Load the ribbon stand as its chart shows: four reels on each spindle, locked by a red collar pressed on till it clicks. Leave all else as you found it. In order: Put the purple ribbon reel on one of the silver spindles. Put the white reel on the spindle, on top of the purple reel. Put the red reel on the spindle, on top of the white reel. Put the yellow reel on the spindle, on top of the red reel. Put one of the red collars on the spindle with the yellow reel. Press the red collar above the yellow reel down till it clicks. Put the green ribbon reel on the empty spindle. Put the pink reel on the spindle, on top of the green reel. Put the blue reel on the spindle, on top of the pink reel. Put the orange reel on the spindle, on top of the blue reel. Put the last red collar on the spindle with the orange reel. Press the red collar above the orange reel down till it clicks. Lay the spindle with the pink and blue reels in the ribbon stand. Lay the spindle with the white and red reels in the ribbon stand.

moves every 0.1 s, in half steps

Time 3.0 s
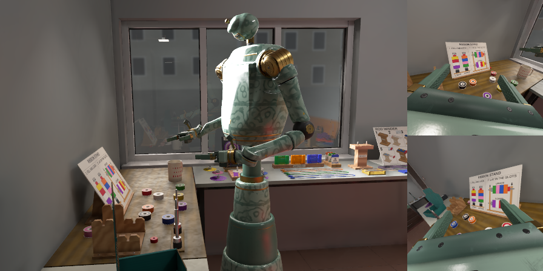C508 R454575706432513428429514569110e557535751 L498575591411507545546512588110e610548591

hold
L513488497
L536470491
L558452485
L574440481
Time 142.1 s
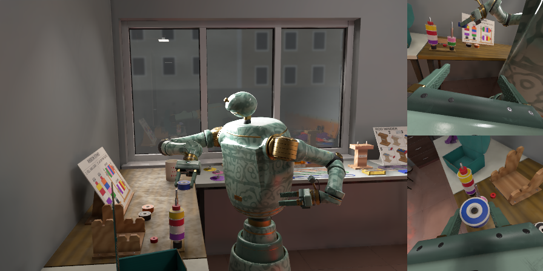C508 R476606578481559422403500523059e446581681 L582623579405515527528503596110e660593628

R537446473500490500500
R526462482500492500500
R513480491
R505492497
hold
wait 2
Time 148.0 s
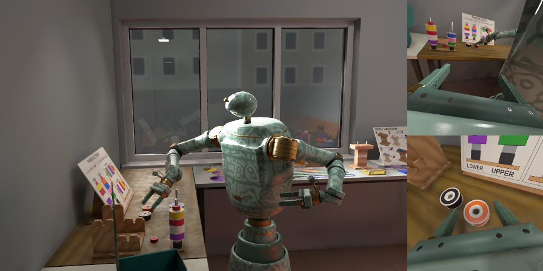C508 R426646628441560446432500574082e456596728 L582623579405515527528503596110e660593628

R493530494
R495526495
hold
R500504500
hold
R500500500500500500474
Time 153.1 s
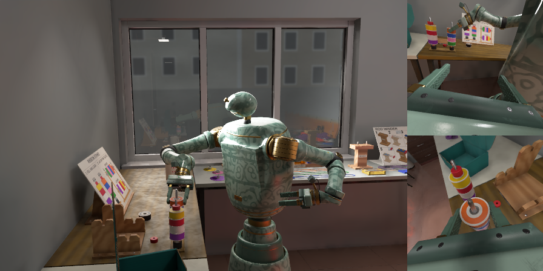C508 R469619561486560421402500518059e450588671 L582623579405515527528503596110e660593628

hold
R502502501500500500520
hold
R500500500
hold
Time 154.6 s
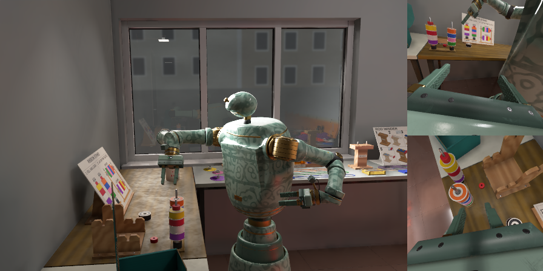C508 R457604581494584446400499510044e446567682 L582623579405515527528503596110e660593628

R411502506537490496500
R426502506530492498500
R445500505523496498500
R472500505
R491498502504500501500
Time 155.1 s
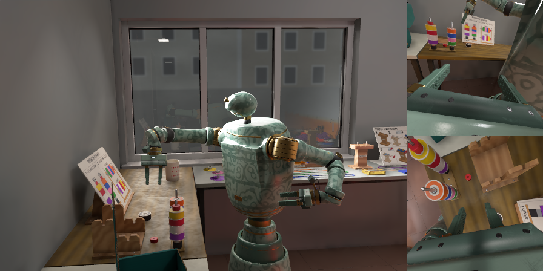C508 R443605583499593464400500504044e448563674 L582623579405515527528503596110e660593628

hold
hold
B501500501
B504497510
B511492525
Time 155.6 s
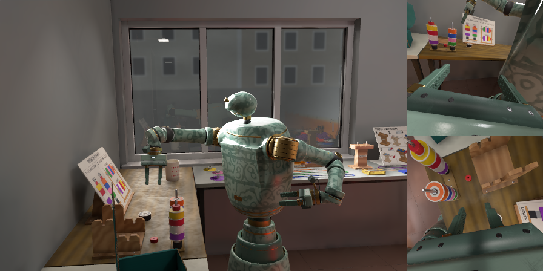C508 R443605580499593464400500503044e447562672 L582623579404515525526503597110e659593629

B518487542
B524484553
B527482559
B526483557
B522486550
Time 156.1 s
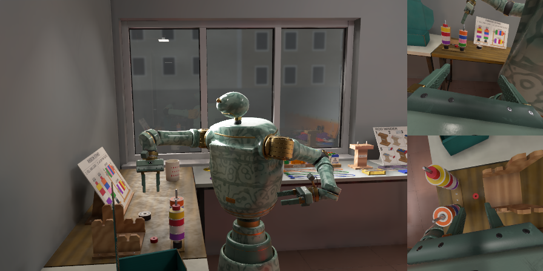C508 R445605557505593465401500485044e432563647 L581623581401515508509503600110e649593644

B515490535
R504498501 B507495517
hold
hold
hold
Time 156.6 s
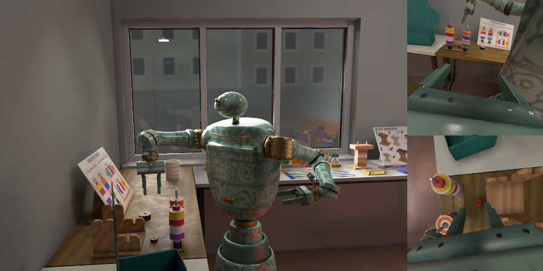C508 R447605549507593465402500479044e428562638 L582623582401515502502503600110e645593649

hold
hold
hold
R487520501
R473544499
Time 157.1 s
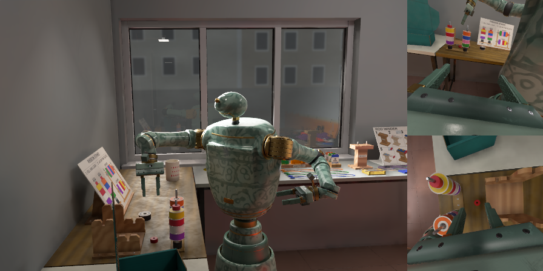C508 R445608549507593465402500479044e428564638 L582623582401515502502503600110e645593649

R467570499
R471584500
R485592502
R501594502
R518588503e504542501
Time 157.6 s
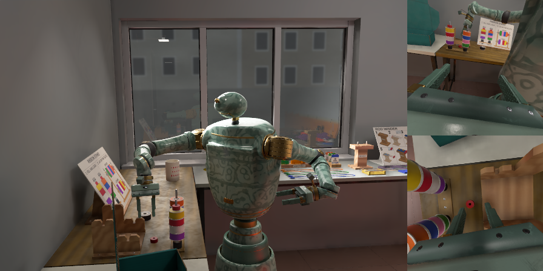C508 R440628549507594465402500479044e427577640 L582623582401515502502503600110e645593649

R530576504
R530556504
R524540505
R512518503
R504504501
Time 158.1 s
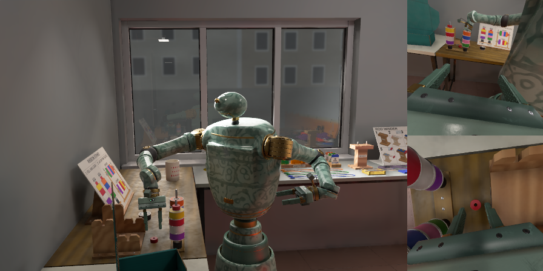C508 R446642550507593465402500479044e429584639 L582623582401515502502503600110e645593649

R500498500
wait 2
R501516496
R502532492
R503538490
R502534492
